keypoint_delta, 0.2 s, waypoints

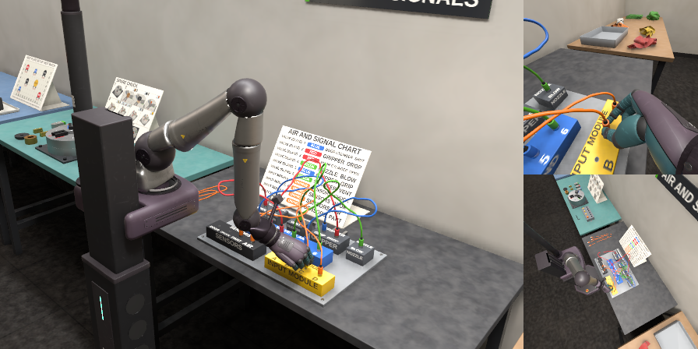R 146 839 1292, 38 80 46, 77 0 -63, 1, tips 16 37 124, 16 59 125, 6 45 63, -10 43 56, -22 42 50. Base. Camera 1726, 1 40 92, 100 -2 0

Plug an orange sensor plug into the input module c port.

R500502500503499498496499504t502520492i504481492m500500500r500500500l500500500
